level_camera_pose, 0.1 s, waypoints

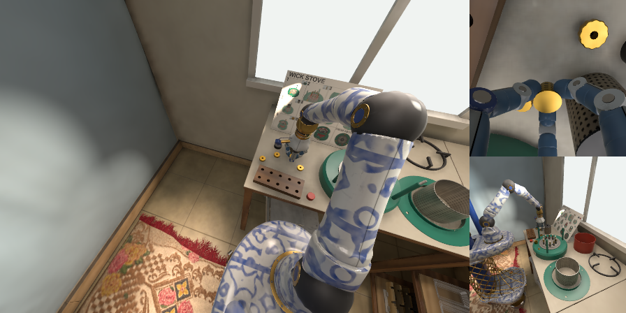R 267 662 471, 1 100 0, 42 0 91, 15, tips 0 -16 146, 13 7 146, -14 7 147. Base. Camera 1519, 0 81 58, 100 0 0
R567665368501600500542500591015t500500500i500500500m500500500 B500500500

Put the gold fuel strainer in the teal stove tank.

R574641361501600500542500591001t500508496i489494494m511494494 B499500501
